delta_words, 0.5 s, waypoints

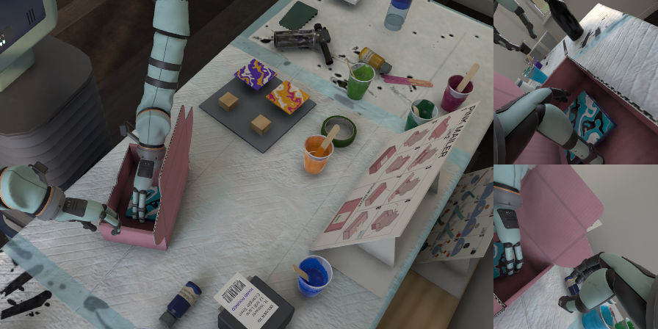R -246 927 476, 21 98 -1, 98 -21 -7, 34, tips 13 16 105, 18 62 105, 3 62 105. L -194 1061 632, 1 100 0, 15 0 99, 81, tips 13 13 102, 20 -108 94, 3 -108 101. Base. Camera 1089, 4 82 57, 100 -5 0

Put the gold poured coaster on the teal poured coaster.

R right 0 tipaway 0 close 1t500500500i500500500m501500499 L left 1 up 78t500500500i500500500m500500499 B500500500
